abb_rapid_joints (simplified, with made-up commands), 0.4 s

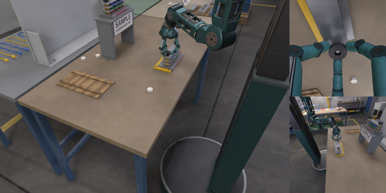R joints 32 -6 107 -11 -62 -163, 350 -188 902, 0 0 -100, -69 73 0, 33, tips 0 -25 151, 21 12 151, -21 12 151. Torso joints 828. Base. Camera -4 763 1442, 35 -67 -65, -89 -45 -2
MoveAbsJ [31.5,-6.5,107.0,-11.0,-61.9,-163.1], v10, fine, tool0;
g_MoveTo 32.9;
Set_thumb [0.0,-25.4,151.1];
Set_index [21.2,12.3,150.6];
Set_middle [-21.0,12.1,150.8];
Set_torso [828.4];
Set_base [0.0,0.0,0.0];

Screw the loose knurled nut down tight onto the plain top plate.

MoveAbsJ [26.6,-4.4,104.9,-27.0,-70.5,-136.2], v200, fine, tool0;
g_MoveTo 19.1;
Set_thumb [0.0,-16.2,148.5];
Set_index [11.0,6.2,146.5];
Set_middle [-9.6,6.0,146.8];
Set_base [-0.1,0.0,0.0];
